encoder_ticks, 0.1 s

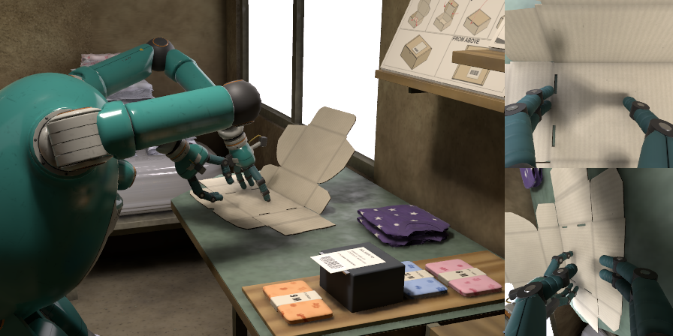R joints 125 17 -92 119 -132 93 122, 410 123 69, 70 15 -70, -68 -15 -72, 32, tips 0 -26 145, 12 23 147, -12 23 147. L joints -55 146 68 111 -108 59 -1, 526 232 21, 38 11 -92, 22 -98 -3, 104, tips 0 60 145, 12 -59 147, -12 -63 145. Torso joints 390. Base. Camera 117 -1434 571, 22 94 -27, 97 -23 0
3472,2246,996,3405,548,3107,3432,32,0,-26,145,12,23,147,-12,23,147,1426,3709,2825,3316,818,2725,2036,104,0,60,145,12,-59,147,-12,-63,145,390,0,0,2048

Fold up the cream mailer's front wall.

3473,2247,996,3405,547,3106,3431,33,0,-26,146,12,25,147,-12,24,147,1416,3720,2817,3311,817,2724,2036,102,0,60,146,12,-59,147,-12,-60,146,389,0,0,2048
